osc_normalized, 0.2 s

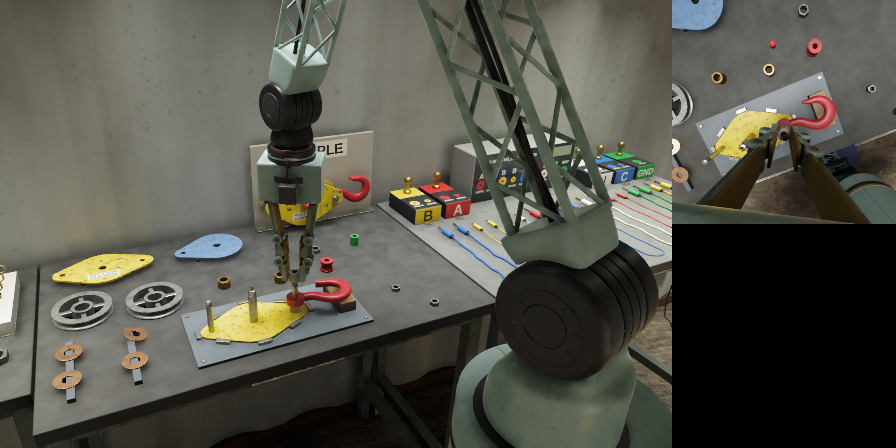R 189 -539 118, 0 -1 -100, -87 50 0, 23. Camera 520 376 694, -38 -82 -44, -91 42 1

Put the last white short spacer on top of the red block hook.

[-0.002, -0.004, -0.084, 0.000, 0.000, 0.000, 0.89]
